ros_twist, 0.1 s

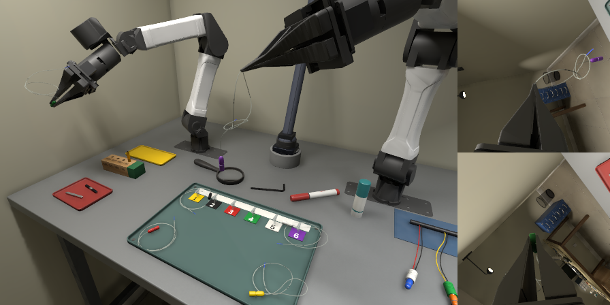R 402 -497 234, 87 -15 -47, -33 53 -78, 7. L 426 63 365, 66 -66 -37, -10 41 -91, 0. Camera 751 217 422, -77 -44 -46, -49 87 -1

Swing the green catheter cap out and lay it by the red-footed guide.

right_twist: {linear: {x: 0.000, y: 0.000, z: 0.000}, angular: {x: 0.00, y: 0.00, z: 0.00}}
right_gripper: {position: 0.004}
left_twist: {linear: {x: 0.000, y: 0.000, z: 0.000}, angular: {x: 0.00, y: 0.00, z: 0.00}}
left_gripper: {position: 0.000}
